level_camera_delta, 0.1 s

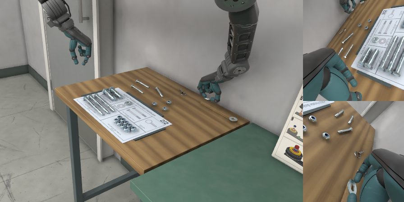R 253 532 1062, 10 99 8, -59 0 81, 14, tips 17 26 106, 17 65 108, 7 44 67, -10 41 59. L -265 439 1163, -9 100 0, -99 -9 -6, 4, tips 15 -33 124, 16 -61 126, 6 -44 74, -10 -40 66. Base. Camera 568, 3 46 89, 100 -5 0

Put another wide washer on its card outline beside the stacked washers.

R447499497499506503498t500500499i501497499m500500500r500500501 L500500500500500500500t500500500i500501500m500500500r500499499 B500500500
